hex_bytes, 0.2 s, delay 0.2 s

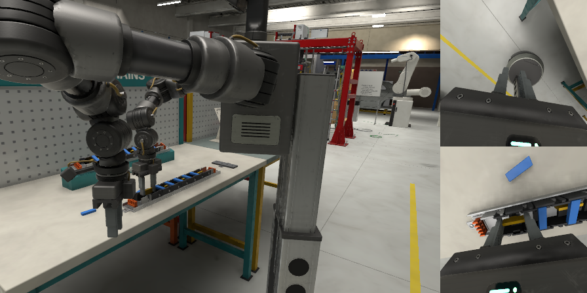R -269 433 1025, 0 100 0, 56 0 83, 43. L -223 331 562, -1 100 0, -6 0 100, 22. Base. Camera 476, 1 23 97, 100 -4 0

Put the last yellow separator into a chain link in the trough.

7FF80183D800800800AFE800800800800800800CBD800800800
